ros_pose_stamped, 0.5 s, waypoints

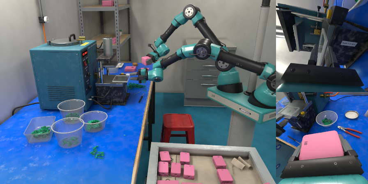R 441 -683 207, 91 -6 -42, -6 -100 1, 81. L 668 -467 170, 84 -54 -6, -5 3 -100, 24. Camera 1346 1050 710, -40 -84 -37, -90 44 -2
right_pose: {position: {x: 0.4409, y: -0.6826, z: 0.2069}, orientation: {x: 0.841, y: -0.024, z: 0.540, w: 0.018}}
right_gripper: {position: 0.0810}
left_pose: {position: {x: 0.6675, y: -0.4673, z: 0.1704}, orientation: {x: -0.350, y: 0.637, z: -0.603, w: 0.329}}
left_gripper: {position: 0.0235}

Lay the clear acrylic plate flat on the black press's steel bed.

right_pose: {position: {x: 0.4406, y: -0.6825, z: 0.2075}, orientation: {x: 0.841, y: -0.024, z: 0.540, w: 0.019}}
right_gripper: {position: 0.0760}
left_pose: {position: {x: 0.7079, y: -0.4502, z: 0.1875}, orientation: {x: -0.371, y: 0.676, z: -0.558, w: 0.306}}
